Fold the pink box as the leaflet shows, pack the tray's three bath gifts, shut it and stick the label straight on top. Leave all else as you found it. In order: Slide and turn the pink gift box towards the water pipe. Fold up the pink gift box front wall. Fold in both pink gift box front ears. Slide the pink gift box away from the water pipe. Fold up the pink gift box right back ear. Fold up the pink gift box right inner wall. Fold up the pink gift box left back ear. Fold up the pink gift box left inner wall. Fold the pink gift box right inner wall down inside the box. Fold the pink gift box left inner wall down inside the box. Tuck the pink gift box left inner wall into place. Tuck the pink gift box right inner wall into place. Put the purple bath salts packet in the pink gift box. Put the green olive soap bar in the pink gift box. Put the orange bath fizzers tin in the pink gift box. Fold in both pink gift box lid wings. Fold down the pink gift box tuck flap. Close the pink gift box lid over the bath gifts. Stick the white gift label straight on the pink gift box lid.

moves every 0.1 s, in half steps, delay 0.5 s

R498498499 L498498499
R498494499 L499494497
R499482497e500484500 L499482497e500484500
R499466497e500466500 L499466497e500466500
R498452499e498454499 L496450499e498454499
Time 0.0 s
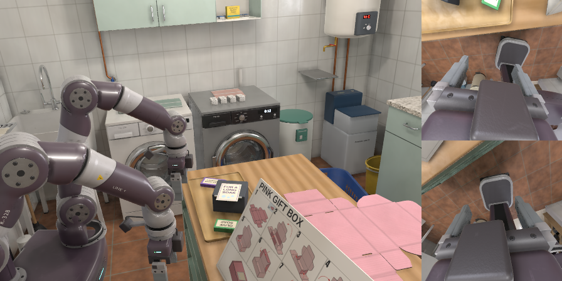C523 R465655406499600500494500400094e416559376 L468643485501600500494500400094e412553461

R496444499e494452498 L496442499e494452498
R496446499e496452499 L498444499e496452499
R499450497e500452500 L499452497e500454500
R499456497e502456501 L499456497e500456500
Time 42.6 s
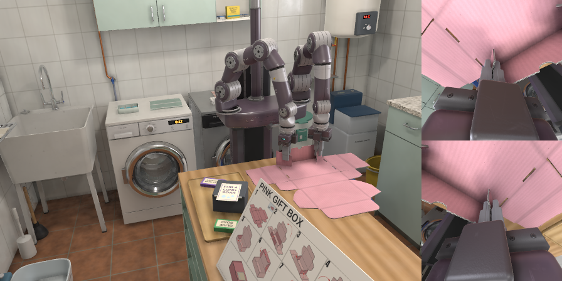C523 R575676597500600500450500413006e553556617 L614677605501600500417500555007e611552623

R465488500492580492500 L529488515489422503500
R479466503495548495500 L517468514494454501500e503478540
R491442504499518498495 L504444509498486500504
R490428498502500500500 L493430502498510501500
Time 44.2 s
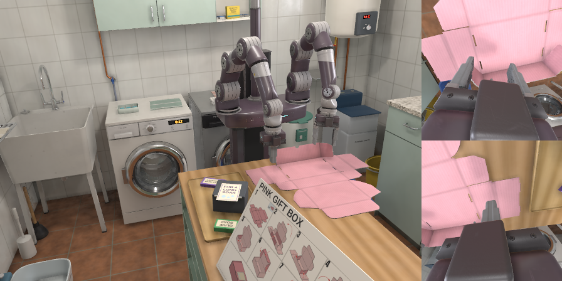C523 R554665565501600500402501478000e535553605 L615660595487597479402490517072e614545642

L467504465484566506500
L469516466484566506500
L470528470486560507500
L480544481491538504500
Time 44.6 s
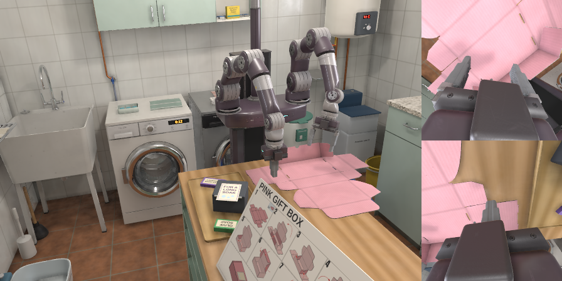C523 R554673554500600501403500477000e536563597 L609660587472593478422491562085e615551640

L491552494495516503500
L498536501498504501500
hold
hold
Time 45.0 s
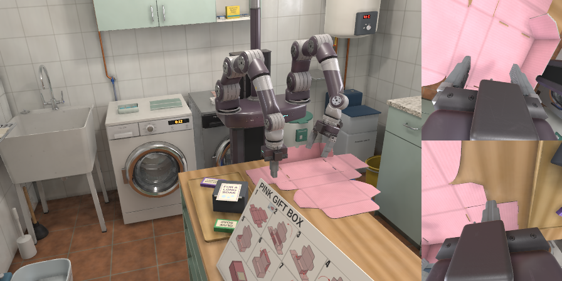C523 R554673554500600500403500477000e536563597 L602662579458590485460497592085e616558632

hold
hold
hold
hold
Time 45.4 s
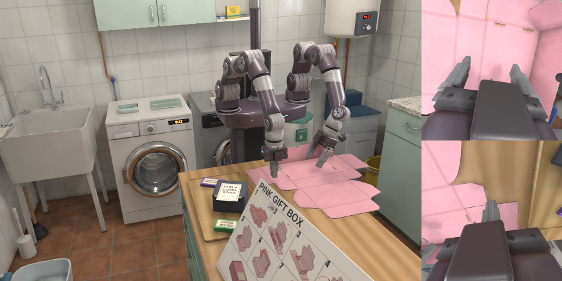C523 R554673554501600500403500477000e536563597 L599671576454588489477500597085e616566626

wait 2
R499522498500498500500 L502520500500500498500
R499546496 L504544499501498496500
R499554496501498502500 L504550499501498494500
R499542496 L503540497
R500528500 L500526500
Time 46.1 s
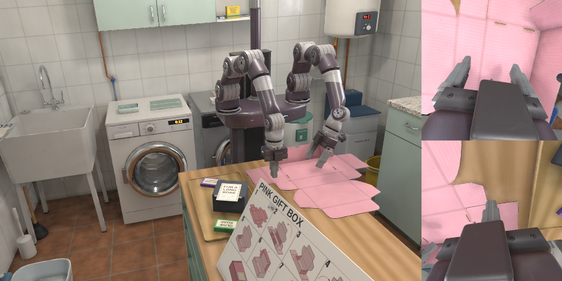C523 R554673554501600500403500477000e536563597 L599671576454588489477500597085e616566626

R500516502 L500516502500500498500
R500508502 L499508504
R500504500 L500506502
R500504500 L500508502
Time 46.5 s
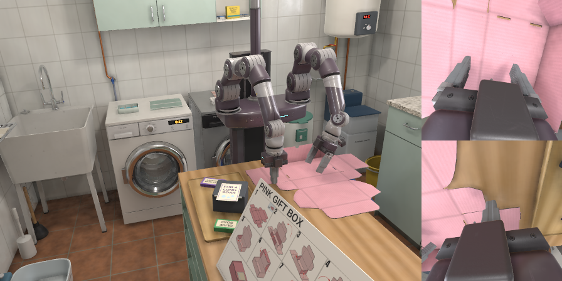C523 R554681553500600501403500476000e538569593 L600678576456589489476500597085e617571623

R500504502 L500510502
hold
hold
R505500503 L500512502
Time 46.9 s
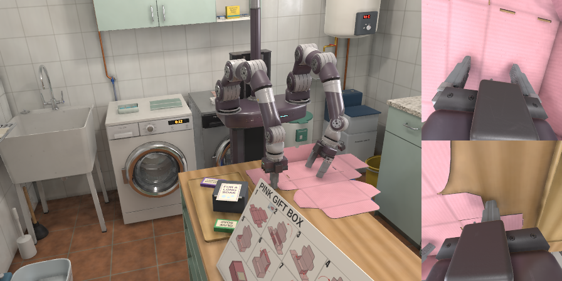C523 R554686553499600501403500476000e538572592 L600683576457590490476500597085e617574621

R511500505 L500514502
R514498503 L500516502
R514498503500498500500 L500518502
hold
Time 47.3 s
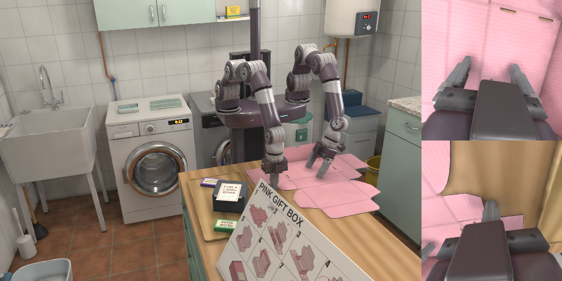C523 R554686553500600500403500476000e538573591 L600683575457590489476500597085e617575621

R506500501
hold
hold
R506492501
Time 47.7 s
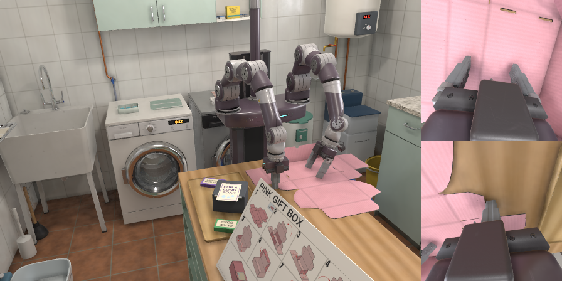C523 R556686553499600500403500476000e539573592 L600683575457590489476500597085e617575621

R506484501
R508476502
R510470502
R514466503
R516466504
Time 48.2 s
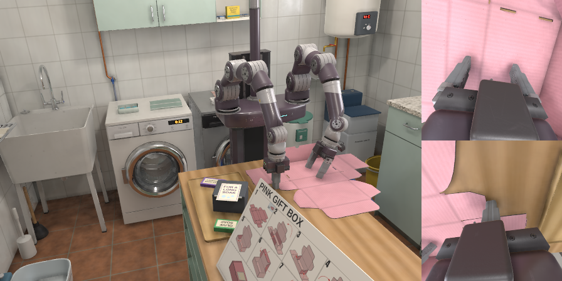C523 R556686553499600500403499475000e540573592 L600683575457590489476500597085e617575621

R519470505
R516476504
R496494499
R475518494
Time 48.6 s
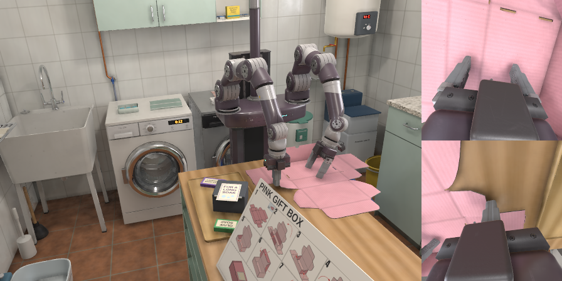C523 R557682553499600500403499475000e540570593 L600683575457590489476500597085e617575621

R473542491
R487554495
R506538501
R519508505500500498500
